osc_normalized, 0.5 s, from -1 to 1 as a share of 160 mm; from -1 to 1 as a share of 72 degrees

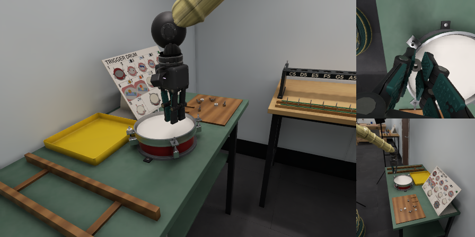R 763 -26 149, 0 0 -100, 93 -36 0, 13. Base. Camera 490 482 417, 41 -80 -44, -90 -43 -6

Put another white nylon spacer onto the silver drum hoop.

[-0.005, 0.102, -0.113, 0.000, 0.000, 0.000, 0.99, 0.000, 0.000, 0.000]
